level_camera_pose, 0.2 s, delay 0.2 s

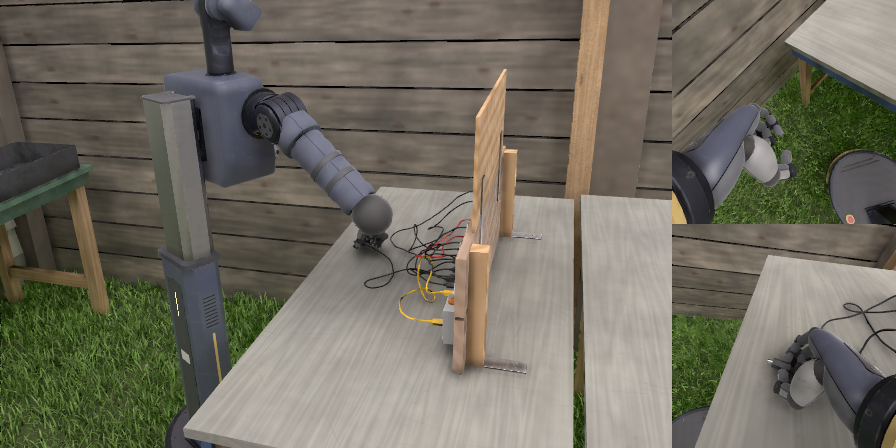R 36 819 1791, -42 87 27, 57 2 82, 1, tips 18 35 106, 19 58 106, 7 44 64, -10 41 57, -21 41 52. L -279 638 2153, 2 91 -42, -66 -31 -69, 14, tips 17 -27 106, 17 -67 107, 7 -43 74, -10 -40 66, -21 -39 60. Base. Camera 828, -2 38 92, 100 5 0
R509705698458587527557502582001t500500500i500500500m500500500r500500500l500500500 L430659788502591458434469431014t500500500i500500500m500500500r500500500l500500500 B500500500

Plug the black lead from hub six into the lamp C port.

R508692698462587531576510564000t501510494i502490495m500501497r499502498l500502499 L430659788502591458434470431014l501500499
